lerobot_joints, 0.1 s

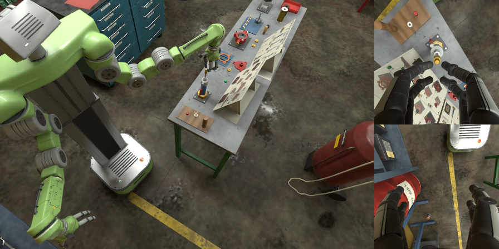R joints 27 -23 97 43 112 158 -6, 435 -376 215, 0 0 -100, 0 100 0, 126, tips 18 -74 147, 18 74 147, -18 74 147, -18 -74 147. L joints 64 42 57 13 58 -146 -34, 333 711 294, 0 0 -100, -88 47 0, 15, tips 18 16 146, 18 -15 146, -18 -15 146, -18 15 146. Torso joints 746. Base. Camera 794 -93 1261, -28 37 -88, 76 65 3
{"right_j1.pos": 27.1, "right_j2.pos": -22.7, "right_j3.pos": 96.5, "right_j4.pos": 42.5, "right_j5.pos": 111.6, "right_j6.pos": 157.6, "right_j7.pos": -5.5, "right_grip.pos": 100, "right_thumb_x.pos": 18.4, "right_thumb_y.pos": -73.8, "right_thumb_z.pos": 146.7, "right_index_x.pos": 18.4, "right_index_y.pos": 73.6, "right_index_z.pos": 146.7, "right_middle_x.pos": -18.4, "right_middle_y.pos": 73.6, "right_middle_z.pos": 146.7, "right_ring_x.pos": -18.4, "right_ring_y.pos": -73.6, "right_ring_z.pos": 146.7, "left_j1.pos": 64.0, "left_j2.pos": 42.0, "left_j3.pos": 57.2, "left_j4.pos": 12.5, "left_j5.pos": 58.4, "left_j6.pos": -145.7, "left_j7.pos": -33.8, "left_grip.pos": 12, "left_thumb_x.pos": 18.2, "left_thumb_y.pos": 16.5, "left_thumb_z.pos": 146.1, "left_index_x.pos": 18.4, "left_index_y.pos": -14.9, "left_index_z.pos": 145.9, "left_middle_x.pos": -18.4, "left_middle_y.pos": -14.8, "left_middle_z.pos": 146.2, "left_ring_x.pos": -18.4, "left_ring_y.pos": 15.2, "left_ring_z.pos": 145.9, "t1.pos": 745.5, "forward.pos": 0.0, "left.pos": 0.0, "turn_left.pos": 0.0}

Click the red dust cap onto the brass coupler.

{"right_j1.pos": 27.1, "right_j2.pos": -22.7, "right_j3.pos": 96.4, "right_j4.pos": 42.6, "right_j5.pos": 111.6, "right_j6.pos": 157.6, "right_j7.pos": -5.5, "right_grip.pos": 100, "right_thumb_x.pos": 18.4, "right_thumb_y.pos": -73.8, "right_thumb_z.pos": 146.7, "right_index_x.pos": 18.4, "right_index_y.pos": 73.6, "right_index_z.pos": 146.7, "right_middle_x.pos": -18.4, "right_middle_y.pos": 73.6, "right_middle_z.pos": 146.7, "right_ring_x.pos": -18.4, "right_ring_y.pos": -73.6, "right_ring_z.pos": 146.7, "left_j1.pos": 64.0, "left_j2.pos": 41.9, "left_j3.pos": 57.7, "left_j4.pos": 12.3, "left_j5.pos": 58.6, "left_j6.pos": -145.9, "left_j7.pos": -33.6, "left_grip.pos": 20, "left_thumb_x.pos": 18.2, "left_thumb_y.pos": 20.3, "left_thumb_z.pos": 146.2, "left_index_x.pos": 18.4, "left_index_y.pos": -20.5, "left_index_z.pos": 146.7, "left_middle_x.pos": -18.4, "left_middle_y.pos": -20.6, "left_middle_z.pos": 146.4, "left_ring_x.pos": -18.4, "left_ring_y.pos": 20.7, "left_ring_z.pos": 146.1, "t1.pos": 745.8, "forward.pos": 0.1, "left.pos": -0.2, "turn_left.pos": 0.0}
